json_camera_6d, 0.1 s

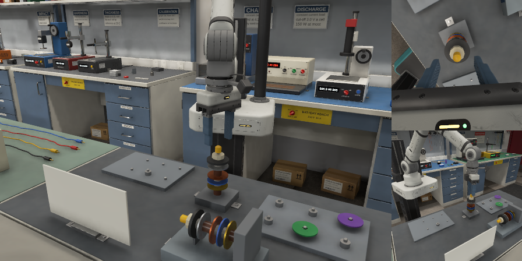R 58 17 824, 0 95 33, -76 21 -62, 60. Base. Camera 466, 0 -95 -32
{"arm": {"position": [0.058, 0.017, 0.824], "rotation": [0.654, 0.247, -0.716, -0.757, 0.213, -0.618], "gripper": 0.060}, "base": [0.000, 0.000, 0.000]}

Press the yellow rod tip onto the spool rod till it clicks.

{"arm": {"position": [0.058, -0.032, 0.822], "rotation": [0.654, 0.247, -0.715, -0.757, 0.214, -0.618], "gripper": 0.060}, "base": [0.000, 0.000, 0.000]}
